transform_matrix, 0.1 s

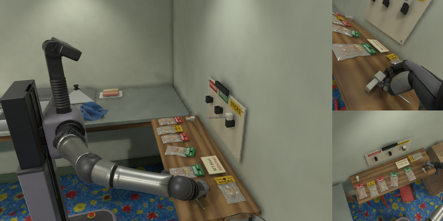R 497 -475 16, 1 40 -91, 96 25 12, 9, tips 12 27 104, 21 54 106, 5 43 104, -9 35 49. Base. Camera 215 -1166 688, 23 88 -41, 96 -26 -2
matrix: -0.278 0.961 0.013 0.497 0.880 0.249 0.405 -0.475 0.385 0.124 -0.914 0.016; gripper: 0.009; thumb: 0.012 0.027 0.104; index: 0.021 0.054 0.106; middle: 0.005 0.043 0.104; ring: -0.009 0.035 0.049
base: 0.000 0.000 0.000

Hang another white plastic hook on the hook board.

matrix: -0.290 0.955 0.054 0.493 0.876 0.242 0.418 -0.469 0.386 0.169 -0.907 0.044; gripper: 0.000; thumb: 0.013 0.032 0.103; index: 0.020 0.049 0.105; middle: 0.005 0.042 0.104; ring: -0.009 0.036 0.049
